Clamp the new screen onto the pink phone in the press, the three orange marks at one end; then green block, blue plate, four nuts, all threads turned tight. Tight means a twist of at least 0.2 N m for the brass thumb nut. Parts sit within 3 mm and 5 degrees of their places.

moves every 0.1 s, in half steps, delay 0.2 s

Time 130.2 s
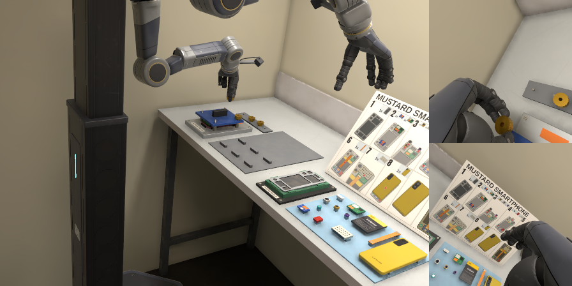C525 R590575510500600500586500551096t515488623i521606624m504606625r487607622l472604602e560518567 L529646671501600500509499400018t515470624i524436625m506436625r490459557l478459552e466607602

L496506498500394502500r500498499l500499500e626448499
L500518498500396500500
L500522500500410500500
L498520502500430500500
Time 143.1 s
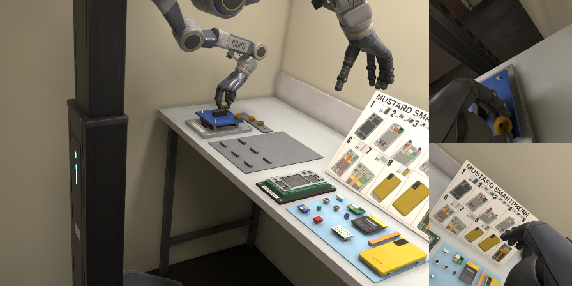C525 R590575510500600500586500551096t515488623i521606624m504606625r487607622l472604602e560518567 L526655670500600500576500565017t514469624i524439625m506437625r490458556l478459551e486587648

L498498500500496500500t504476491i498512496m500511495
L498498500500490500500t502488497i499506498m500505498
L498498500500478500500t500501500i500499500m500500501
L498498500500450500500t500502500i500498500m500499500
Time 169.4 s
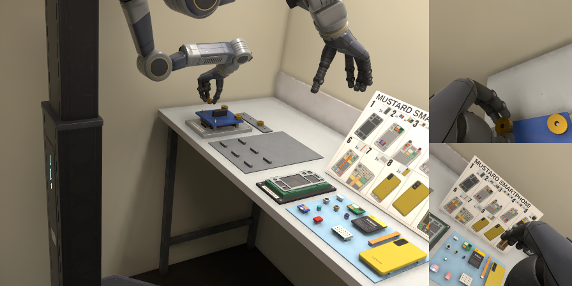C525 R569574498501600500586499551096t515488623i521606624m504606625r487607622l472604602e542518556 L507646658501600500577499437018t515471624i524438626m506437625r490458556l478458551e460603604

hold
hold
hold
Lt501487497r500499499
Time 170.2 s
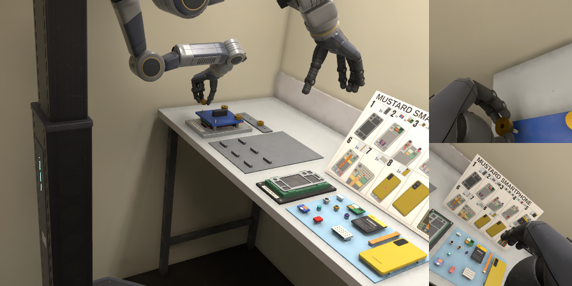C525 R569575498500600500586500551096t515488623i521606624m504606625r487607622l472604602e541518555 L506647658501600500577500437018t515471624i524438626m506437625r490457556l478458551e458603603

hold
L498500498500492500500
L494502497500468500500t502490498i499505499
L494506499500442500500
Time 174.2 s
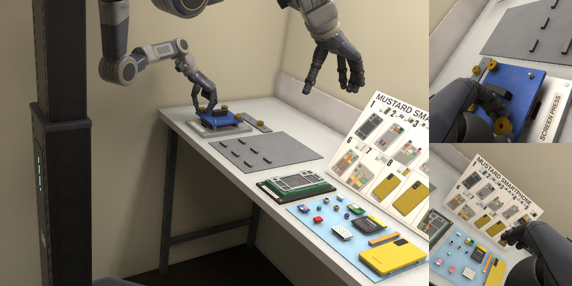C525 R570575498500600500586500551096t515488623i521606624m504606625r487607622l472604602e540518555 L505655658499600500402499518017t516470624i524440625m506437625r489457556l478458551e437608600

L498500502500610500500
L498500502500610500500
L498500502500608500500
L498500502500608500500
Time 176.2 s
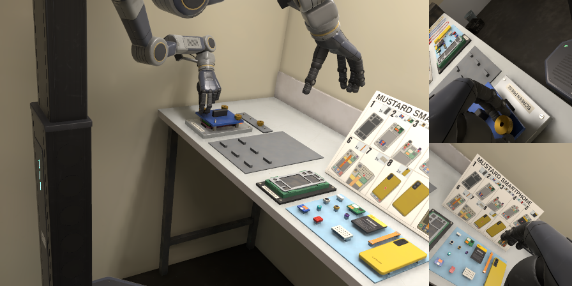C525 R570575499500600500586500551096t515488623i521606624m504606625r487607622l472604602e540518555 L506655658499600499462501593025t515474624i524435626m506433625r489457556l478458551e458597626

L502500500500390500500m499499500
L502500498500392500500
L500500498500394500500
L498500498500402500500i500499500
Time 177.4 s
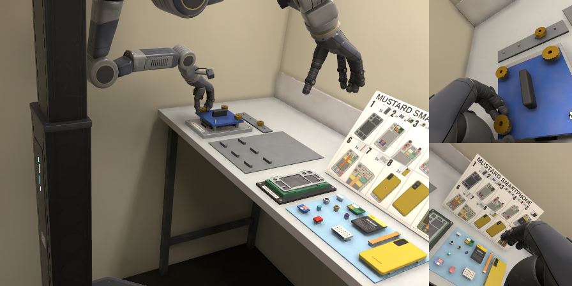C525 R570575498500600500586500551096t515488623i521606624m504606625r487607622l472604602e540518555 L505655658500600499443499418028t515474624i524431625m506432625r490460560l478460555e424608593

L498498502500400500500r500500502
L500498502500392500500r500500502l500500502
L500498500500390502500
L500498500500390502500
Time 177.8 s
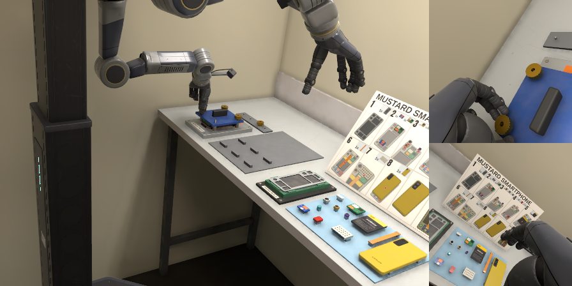C525 R570575498500600500586500551096t515488623i521606624m504606625r487607622l472604602e540518555 L506655658501600499520499402029t515475624i524431625m507431625r490460565l478461558e438608599

L498498500498388500500t500500501
L498498500498390500500
L498500500498392500500
L498500500500396500500
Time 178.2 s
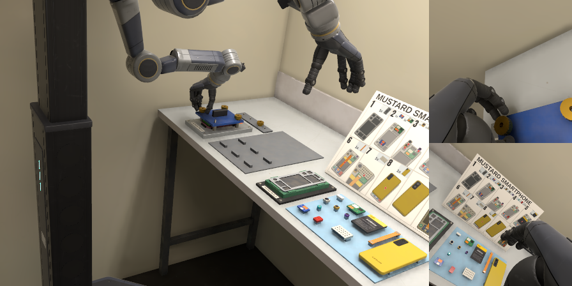C525 R570575498500600500586500551096t515488623i521606624m504606625r487607622l472604602e540518555 L506655658500600500586500450029t515475624i524431625m507431625r490460566l478461559e461601605

L498498500500404502500
L496496500500436500500
L496498500500476500500
L496500498500496500500
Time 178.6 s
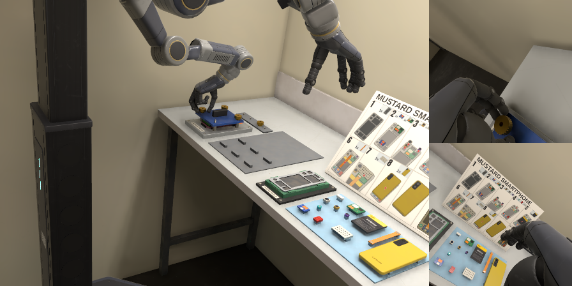C525 R570575498500600500586500551096t515488623i521606624m504606625r487607622l472604602e540518555 L506655658500600500599500515029t515475625i524431625m507431625r490460566l478461559e475592612

hold
hold
hold
hold
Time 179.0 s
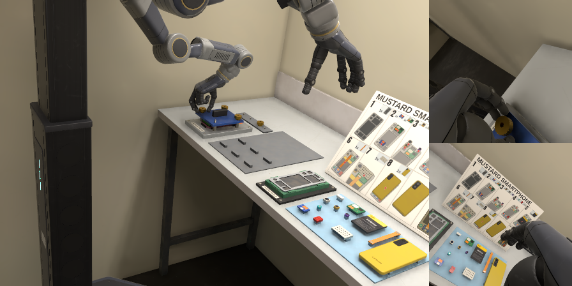C525 R570575498500600500586500551096t515488623i521606624m504606625r487607622l472604602e540518555 L506655658500600500599500517029t515475625i524431625m507431625r490460566l478461559e476591613

hold
hold
L496498500500502498500t500494500i500505500m500505500
L494496501500504498500i500510500
L496496498500506500500t500494500i500507500m500505500
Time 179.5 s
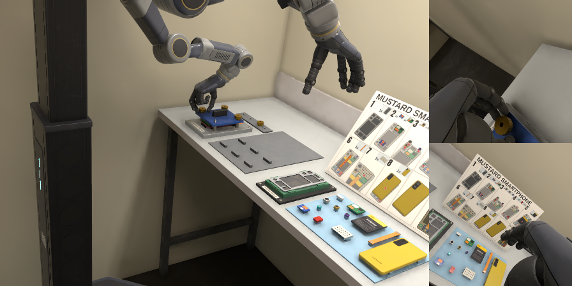C525 R570575498500600500586500551096t515488623i521606624m504606625r487607622l472604602e540518555 L506655658500600500599500516027t515474625i524432625m507432625r490460566l478461559e475592613

L498498498500510500500t500499499i500505500m500505500
L498500498500520500500t500496499i500501500m500501500
L498500498500530500500t501487496i499506498m500504498r500500499l501500499
L498498498500550500500t502478494i498509497m499507497r500500497l501500497
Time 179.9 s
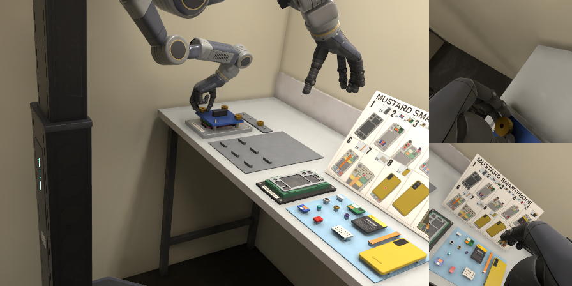C525 R570575498500600500586500551096t515488623i521606624m504606625r487607622l472604602e540518555 L505655658500600500600500507021t515473625i524438626m507437626r490460566l478461559e474593611

L498500498500570500500t502480494m499507497
L496498498500590498500r500500497
L496498498500602498500t501480493i498511496m500508496r500500497l501499498
L496500498502608500500t501477492i498512496m500509496l501499498
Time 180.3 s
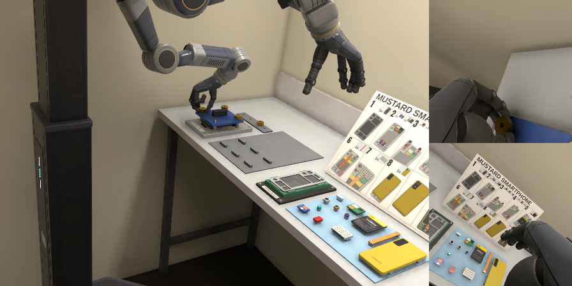C525 R570575498500600500586500551096t515488623i521606624m504606625r487607622l472604602e540518555 L506655658501600499590499456018t516470625i524438626m506437625r490460563l479461556e463601605

L496500500502610500500t500475491i498513495m500510496r500500497l501499498
L496500500500608500500r500500497l500500498
L496500500500608498500l500500498
L496500498500604498500r500499497l500500498
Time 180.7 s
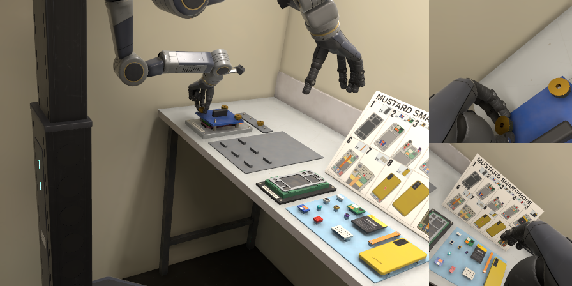C525 R570575498500600500586500551096t515488623i521606624m504606625r487607622l472604602e540518555 L506655658500600499529499404017t516470624i524438625m506438625r490460560l479460554e441608600

L496500498500600498500
L496500500500592498500
L496500500500582498500t500477491i498514495m500511495r500499499l500499499
L496500500500576498500
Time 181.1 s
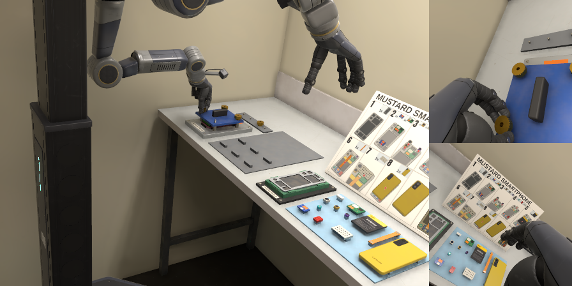C525 R570575499500600500586500551096t515488623i521606624m504606625r487607622l472604602e540518555 L505655658500600499462499408017t516469624i524437625m506437625r490459557l479460552e427608596

L496500500500574498500
L496500500500574498500t500477492r499499499l500499499
L496500502500574498500
L496500502500580498500
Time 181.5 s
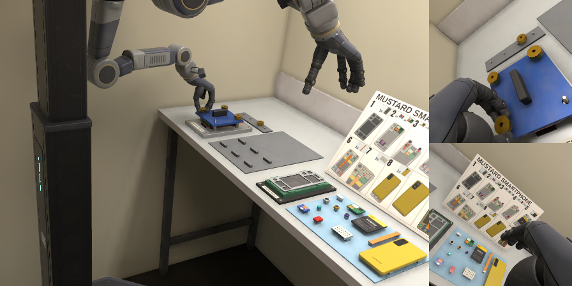C525 R570575498500600500586500551096t515488623i521606624m504606625r487607622l472604602e540518555 L505655658500600499417499445017t515469624i525438625m506436625r490459557l478459551e425608593

L496500502500588500500
L498500502500596500500
L498500502498604498500e585486571
L498498502498608498500
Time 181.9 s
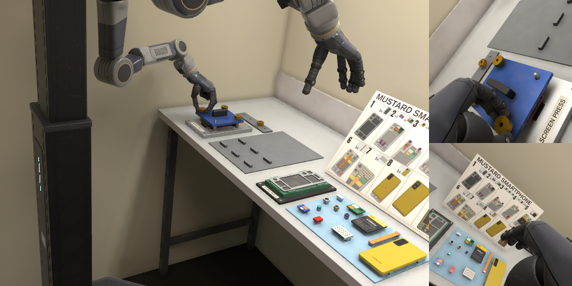C525 R570575498500600500586500551096t515488623i521606624m504606625r487607622l472604602e540518555 L505655658500600500401500515017t514469624i525438625m506437625r490458556l478458551e438608601

L498498500500610500500
L498498500500610500500
L498498502498608500500t503476492r500499500
L498498500500608502500
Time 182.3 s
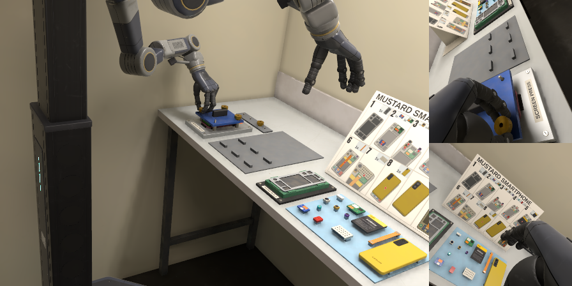C525 R570575499500600500586500551096t515488623i521606624m504606625r487607622l472604602e540518555 L505655658501600500436500577017t514469624i525439625m506437625r490458556l478458551e450604614

L498498500500610502500
L498498500500602500500
L498498500500588500500
L498498500500558500500t502480493i497511496m500509496
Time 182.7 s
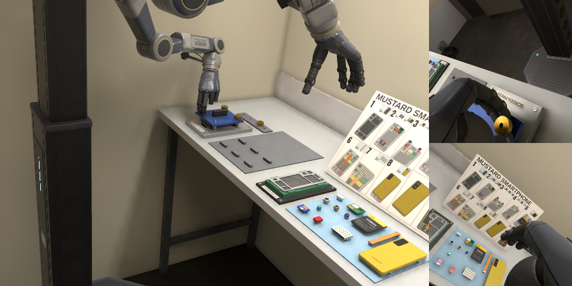C525 R570575498500600500586500551096t515488623i521606624m504606625r487607622l472604602e540518555 L505655658500600500522500597017t514469624i525439625m506437625r490457556l478458551e463592631

L496498498500524500500t502483495i497509497m500508497
hold
hold
L498498500500498500500t502483495i499509497m500507497
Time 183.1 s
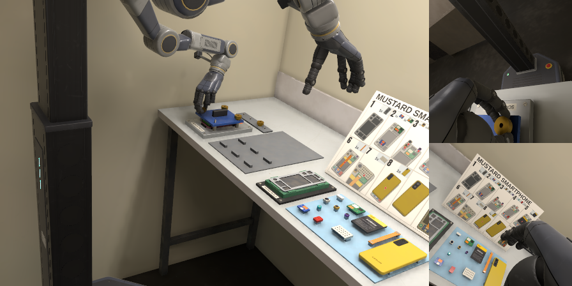C525 R570575498500600500586500551096t515488623i521606624m504606625r487607622l472604602e540518555 L505655658500600500547500588018t514470625i523438625m507437625r490457556l478458551e466590633

L498498500500490500500t501492498i500504499m500503499
L498498500500478500500t500501500i500499500m499500500
L498498500500450500500t500502500i499498500m500499500
L498498500500422500500t501503500i499497500m500498500
L498500500500404498500t501504500i500497500m501497500
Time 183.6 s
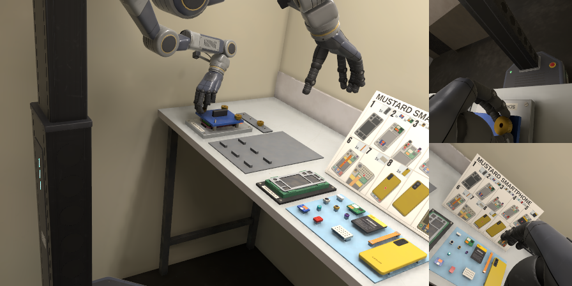C525 R570575498500600500586500551096t515488623i521606624m504606625r487607622l472604602e540518555 L505655658500600500540500592019t513471625i524438625m506436625r490457556l478458551e465590632

L498500498500396498500i500497500m500497500
L498498496500392500500
L498498496500392500500m500499500
L498500498498392500500t500501500m500501500r500501502l500501503
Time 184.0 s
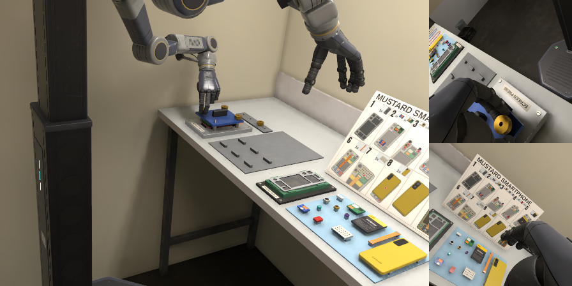C525 R570575499500600500586500551096t515488623i521606624m504606625r487607622l472604602e540518555 L505655658501600500472501596027t514475625i524433625m507432625r490457556l478458551e457598625

L500500500500390500500
L500500498500390502500l500501503
L500498496500394500500r500500502l501502503
L498500496500404500500t501500500
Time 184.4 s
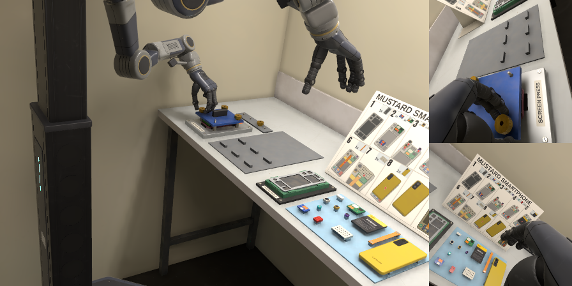C525 R570575498500600500586500551096t515488623i521606624m504606625r487607622l472604602e540518555 L505655658500600500406500534029t514476625i523432625m507432625r490458558l478459553e441608603

L498500496500414500500m500499500r500500502l501501504
L500500498500420500500t501499500r500500502
L502500498500422500500
L502500498500424500500r500500502
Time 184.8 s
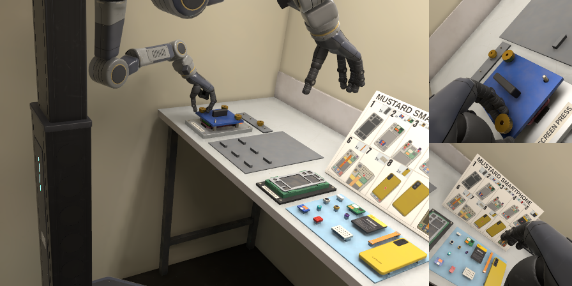C525 R570575498500600500586500551096t515488623i521606624m504606625r487607622l472604602e540518555 L505655658500600499404500471029t515476625i523432626m507432625r490458560l479461556e429609595

L500500498500424500500r500500502
L500500498500424500500r500500502l500500501
L500498500500422500500r500500502l500500501
L498498500500412500500l500500501
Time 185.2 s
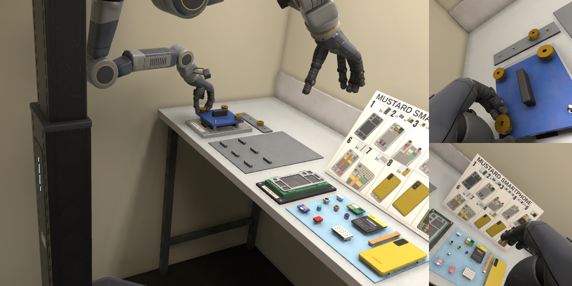C525 R570575498500600500586500551096t515488623i521606624m504606625r487607622l472604602e540518555 L505656658500600499442499419029t515475625i523432625m507431625r490458563l479461558e424608594

L500498502500400500500
L500498502500392500500r500501501
L498498502500390502500i500499500
L498498500500390502500r500501501e614476520
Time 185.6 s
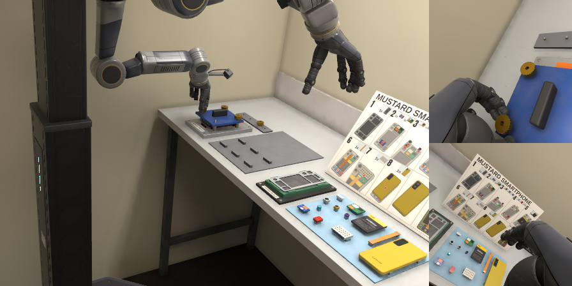C525 R570575498500600500586500551096t515488623i521606624m504606625r487607622l472604602e540518555 L505655658501600499498499400029t515475625i523432625m507431625r490458564l478461559e432609597

L498498500498390500500r500501501l501500501
L500500498498390500500
L498500500498390500500
L498498500498396500500
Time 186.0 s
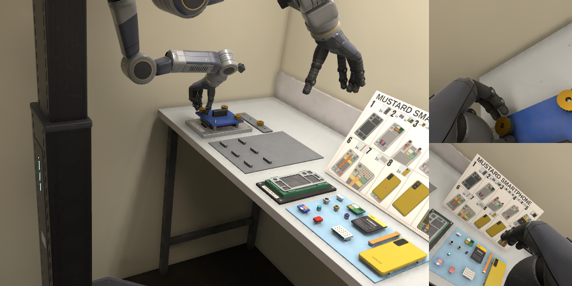C525 R570575498500600500586500551096t515488623i521606624m504606625r487607622l472604602e540518555 L506655658501600500573499431029t515475625i523431625m507431625r490460565l478461559e455604602

L498498500498404500500
L496498500500432500500
L496498498500470500500
hold
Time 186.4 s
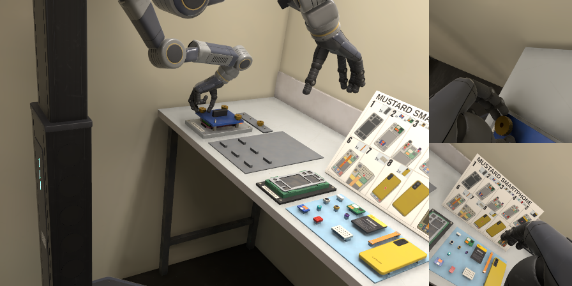C525 R570575498500600500586500551096t515488623i521606624m504606625r487607622l472604602e540518555 L506655658500600500599500510029t515475625i523431625m507431625r490460566l479461560e476592612

hold
L498498500500502500500t500498500i500501500m500501500
L498500500500504500500t500494500i500505500m500505500
L498500500500504500500
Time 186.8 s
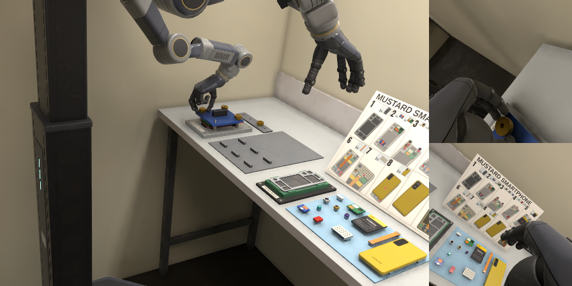C525 R570575498500600500586500551096t515488623i521606624m504606625r487607622l472604602e540518555 L505655658500600500599500517029t515475625i523431625m507431625r490460566l479461560e476591612

L498498498500506500500t500495500i500505500m500506500
L498498498500512500500t500500499i500506500m500506500
L498500498502520500500t500498499i500504499m500501499
L498500498502530498500t501488497i500504499m499504498r500500499l500500499
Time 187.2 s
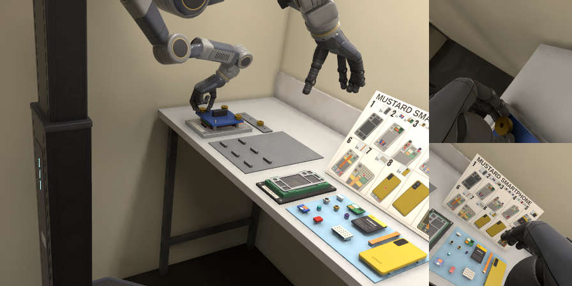C525 R570575498500600500586500551096t515488623i521606624m504606625r487607622l472604602e540518555 L506655658500600499599500513021t515472625i524436626m507436626r490460566l479461560e475592611

L498498500500550498500t502479494i499507497m499508496r500500497l500500497
L498498500500570500500t502473491i498511496m499511495
L496500500500590500500r500500497
L496498498500604500500m500511495r500500497l501499497
